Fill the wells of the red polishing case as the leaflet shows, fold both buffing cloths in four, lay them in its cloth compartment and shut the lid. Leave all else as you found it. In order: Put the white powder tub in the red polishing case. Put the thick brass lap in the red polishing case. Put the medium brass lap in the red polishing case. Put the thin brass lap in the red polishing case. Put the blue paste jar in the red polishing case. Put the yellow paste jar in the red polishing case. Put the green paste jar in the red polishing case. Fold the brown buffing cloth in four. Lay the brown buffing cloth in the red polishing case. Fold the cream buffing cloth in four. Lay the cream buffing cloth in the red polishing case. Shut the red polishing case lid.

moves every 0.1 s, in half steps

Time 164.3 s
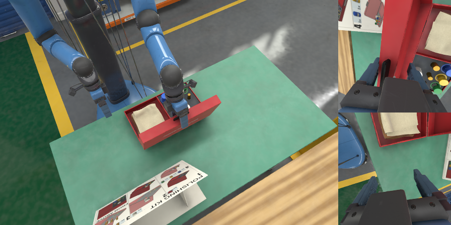C561 R420722383514596474546471416094e356677454 L503709363513596477453526584070e472659451

L468472558497500497500
L461476568493500496500
L458486573489500495500
L460496575487500493500
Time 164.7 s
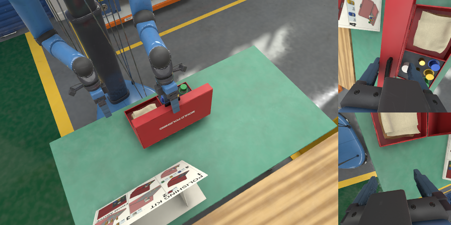C561 R420722383514596474546471416094e356677454 L495704377516594470454534582070e466670467

L460508572488500492500
L463518569487500491500
L464534565486500492500
L467546562486500492500
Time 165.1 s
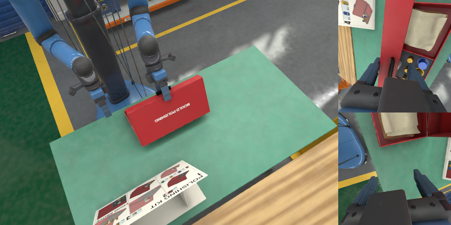C561 R420722383514596474546471416094e356677454 L486709392522589460457546578070e459678488

L471556555486500492500
L475560547486500492500
L477564542487500493500
L479562537487500493500
